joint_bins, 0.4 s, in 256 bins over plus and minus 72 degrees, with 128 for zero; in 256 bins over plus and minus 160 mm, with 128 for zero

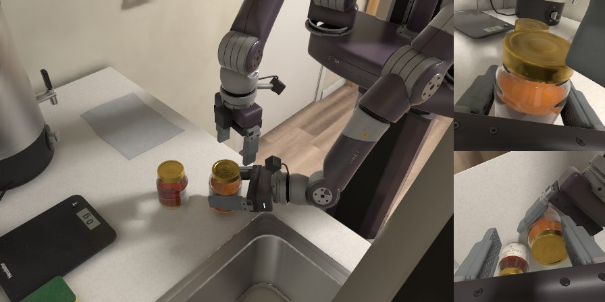R joints -12 46 6 82 0 48 20, 532 -88 142, -1 0 -100, 15 99 0, 79. L joints -13 54 65 31 -52 -58 -157, 588 -83 60, 54 -81 -20, -83 -55 -1, 75. Torso joints 827. Camera 992 323 696, -53 -51 -68, -70 71 2

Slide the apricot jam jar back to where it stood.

128 132 130 127 128 123 128 214 122 120 141 133 142 124 117 177 128
